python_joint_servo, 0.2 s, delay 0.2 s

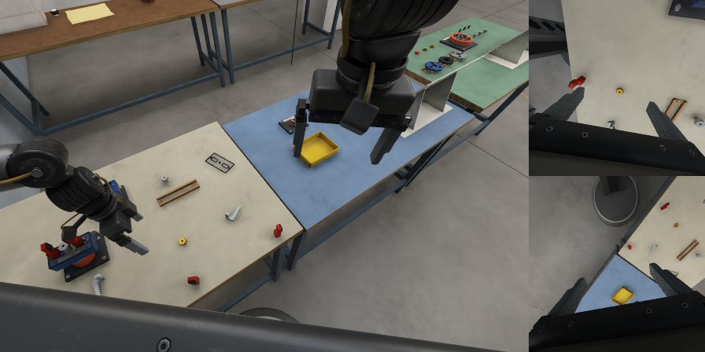R joints 151 8 -123 123 -38 39 -154, 380 -75 493, 0 0 -100, 0 100 0, 110. L joints 64 73 -89 125 -65 -8 82, 332 377 157, -3 -24 -97, 81 57 -17, 110. Torso joints 876. Camera 124 9 762, 59 7 -81, 12 -99 0
right.servo_j([2.630, 0.136, -2.149, 2.142, -0.662, 0.689, -2.693])
right.gripper.move(0.110)
left.servo_j([1.124, 1.281, -1.557, 2.174, -1.133, -0.147, 1.433])
left.gripper.move(0.110)
torso.move(0.876)

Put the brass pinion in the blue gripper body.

left.servo_j([1.351, 1.121, -1.861, 2.203, -1.123, -0.253, 1.276])
